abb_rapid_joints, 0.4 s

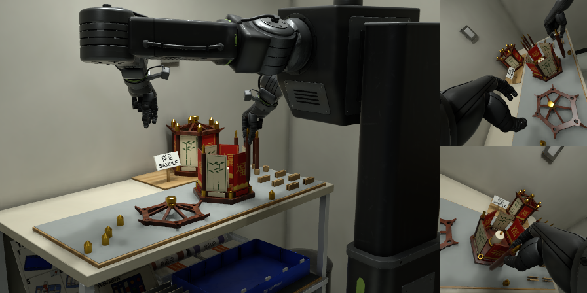R joints 99 21 -120 128 44 -80 135, 421 -26 206, 3 14 -99, 97 -23 0, 4, tips 13 27 105, 13 50 106, 6 37 55, -9 34 50, -17 32 47. L joints 117 81 -123 122 91 -45 -1, 450 275 285, 0 0 -100, -76 65 0, 43, tips 12 -11 104, 20 -67 105, 6 -67 105, -8 -34 55, -18 -33 50. Torso joints 823. Base. Camera -704 883 507, 79 -57 -22, -58 -81 0
T_ROB_R: MoveAbsJ [99.0,20.9,-120.3,127.8,44.0,-80.4,134.8], vmax, fine, tool0;
T_ROB_R: g_MoveTo 4.2;
T_ROB_R: Set_thumb [12.8,26.7,104.6];
T_ROB_R: Set_index [13.0,50.3,105.8];
T_ROB_R: Set_middle [5.6,36.6,55.4];
T_ROB_R: Set_ring [-8.6,34.2,50.0];
T_ROB_R: Set_little [-17.0,31.6,46.9];
T_ROB_L: MoveAbsJ [117.2,81.1,-123.4,122.1,90.9,-45.1,-1.5], vmax, fine, tool0;
T_ROB_L: g_MoveTo 43.4;
T_ROB_L: Set_thumb [12.2,-11.3,104.2];
T_ROB_L: Set_index [19.7,-67.3,105.3];
T_ROB_L: Set_middle [5.5,-67.4,104.8];
T_ROB_L: Set_ring [-8.2,-33.8,55.4];
T_ROB_L: Set_little [-18.1,-32.6,50.1];
Set_torso [822.6];
Set_base [0.0,0.0,0.0];

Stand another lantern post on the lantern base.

T_ROB_R: MoveAbsJ [102.7,0.8,-125.2,120.1,53.9,-80.1,152.9], vmax, fine, tool0;
T_ROB_R: g_MoveTo 0.0;
T_ROB_R: Set_thumb [13.5,32.4,103.3];
T_ROB_R: Set_index [13.5,44.9,104.2];
T_ROB_R: Set_middle [5.5,36.6,55.3];
T_ROB_R: Set_ring [-8.0,33.6,49.9];
T_ROB_R: Set_little [-16.7,32.3,46.4];
T_ROB_L: MoveAbsJ [117.2,80.9,-123.4,122.2,90.7,-45.0,-1.1], vmax, fine, tool0;
T_ROB_L: g_MoveTo 43.2;
T_ROB_L: Set_thumb [12.6,-11.7,104.1];
T_ROB_L: Set_index [19.6,-67.4,105.3];
T_ROB_L: Set_ring [-8.2,-33.8,55.5];
T_ROB_L: Set_little [-17.9,-32.6,50.2];
